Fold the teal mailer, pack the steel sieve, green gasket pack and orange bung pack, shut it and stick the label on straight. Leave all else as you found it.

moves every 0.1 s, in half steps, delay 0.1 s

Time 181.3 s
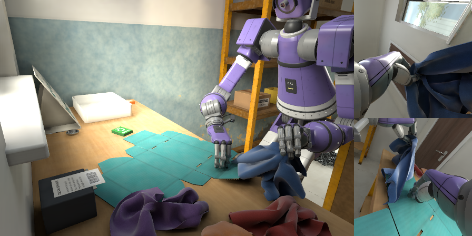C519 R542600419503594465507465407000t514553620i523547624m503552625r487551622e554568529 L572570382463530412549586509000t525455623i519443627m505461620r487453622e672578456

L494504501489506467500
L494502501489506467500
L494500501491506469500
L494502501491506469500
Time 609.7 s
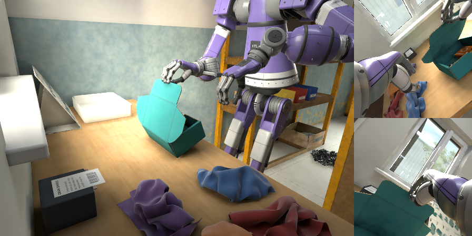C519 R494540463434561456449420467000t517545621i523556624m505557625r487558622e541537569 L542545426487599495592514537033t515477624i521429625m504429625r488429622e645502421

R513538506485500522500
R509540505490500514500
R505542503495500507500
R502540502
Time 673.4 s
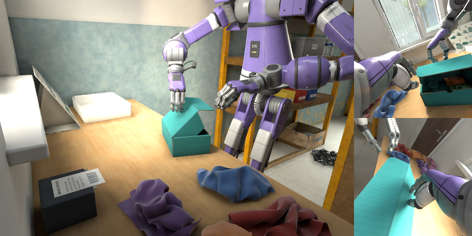C519 R504565468500600500505500400018t515531624i521563626m504563625r488564622e503505565 L542557455447585498576548543019t515470624i521437625m504436625r488436621e652513433

L487498547478518489500e468518501
L487500545480514491500e471522507
L485500545485512492500
L485500545487510494500
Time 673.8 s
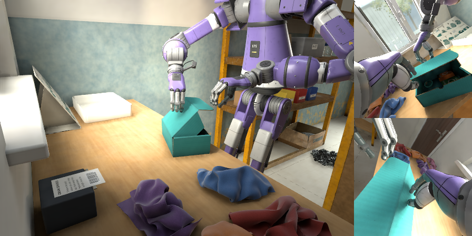C519 R504565468500600500505500400018t515531624i521563626m504563625r488564622e503505565 L539557465453588491584548526020t515471624i521436625m504436625r488435621e645518434

L484500541491508495500
L484502539
L485506535498502498500
L483514533
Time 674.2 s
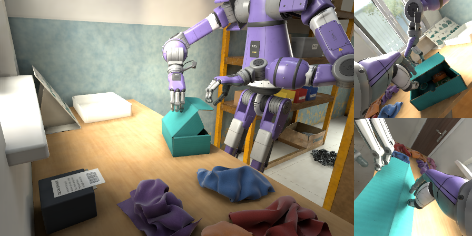C519 R504565468500600500505500400018t515531624i521563626m504563625r488564622e503505565 L536558473455588488586547521020t515471624i521436625m504436625r488435621e640524439

L482520531
L489514520
L497504507
hold
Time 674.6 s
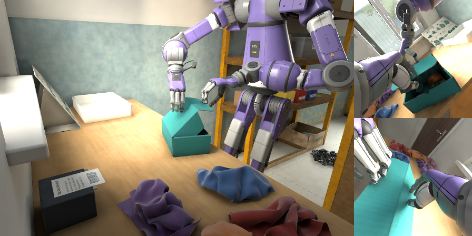C519 R504565468500600500505500400018t515531624i521563626m504563625r488564622e503505565 L533561477455588488586547521020t515471624i521436625m504436625r488435621e638528443

Ri500500499
L500502500
L500510498501500504500
R502502500 L500518498499500508500
Ri500500501 L500520498497500509500e507502505
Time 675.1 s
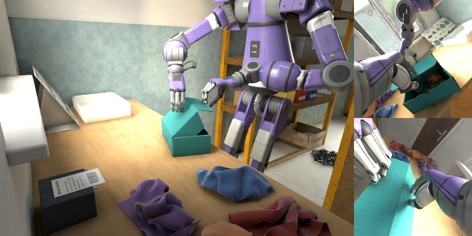C519 R504565468500600500505500400018t514531624i521563625m504563625r488564622e503505565 L533562477453587488585549521020t515471624i521436625m504436625r488435621e639528444

L498520500498500510500m500499500
L496520499498500512500
L496520499498500512500
Ri500501500 L494518499496500513500
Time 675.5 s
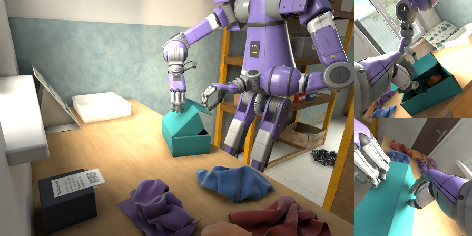C519 R504565468500600500505500400017t515531624i521563625m504563625r488564622e503505565 L532566477446583487581556520020t515471624i521436625m504435625r488435621e641529446

L491518497496500513500i499500500
L491518497496500515500m500501500
L491518497498500514500
L491516497498500512500i500499500
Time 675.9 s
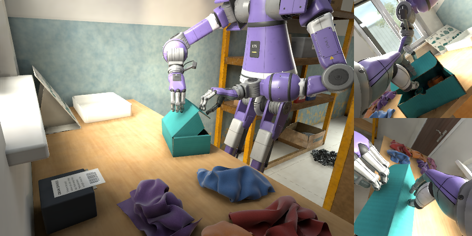C519 R504565468500600500505500400018t515531624i521563625m504563625r488564622e503505566 L530569476438576484574564518020t515471624i521436625m504435625r488435621e641531450

L490516498496500513500
L487516496496500513500
L488514498498500512500i500498500
L488512498498500512500
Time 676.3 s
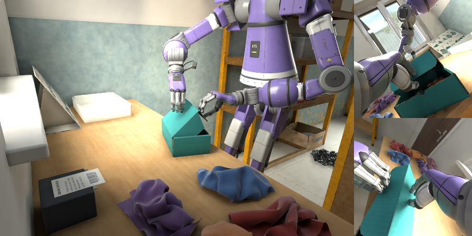C519 R504565468500600500505500400018t515531624i521563625m504563625r488564622e503505565 L528572476431570483568572516019t515471624i521436625m504436625r488435621e640532452

L490510498496500513500i500498501
L491508497497500509500m500499500
Li500498501
Rt501499500
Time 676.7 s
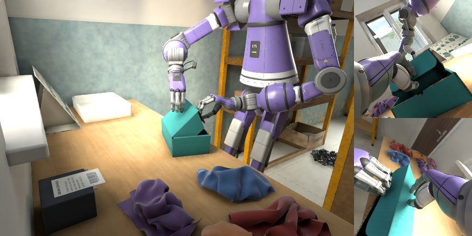C519 R504565468500600500505500400018t515531624i521563625m504563625r488564622e503505565 L526574475425564482562577515019t515471624i521437625m504436625r488435621e638533453

Li501497501
R502502500
R504506501 L500508500500500502500
R509508503 L502516502i500497501
R509510503t501500501 L502520502499500504500
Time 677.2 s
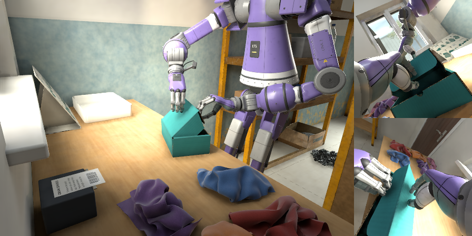C519 R504566468500600500505500400018t514530624i521563625m504563625r488564622e503505566 L527575475425563482562577515020t515471624i521436625m504435625r488435621e638533453

R509510503i500499500 L502520500499500504500i500496501
R508510501 L502520500499500504500
R508512501t502499500 L500520500499500504500
R506512501t502499500 L498518500499500504500
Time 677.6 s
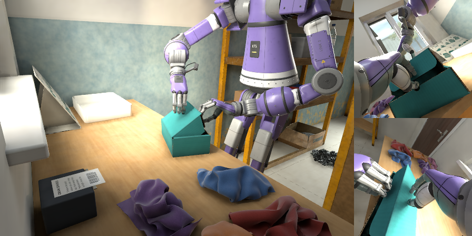C519 R506567469500600500505500400018t514530625i521563625m504563625r488564622e504507566 L527579476423561481559579514020t515471624i521436626m504435625r488435621e636534454

R507512503i500501500 L498516500499500504500i500497500
R507512503 L500516500
R507512503 L500516500500498502500
R506512501 L500516500500498502500i500496501
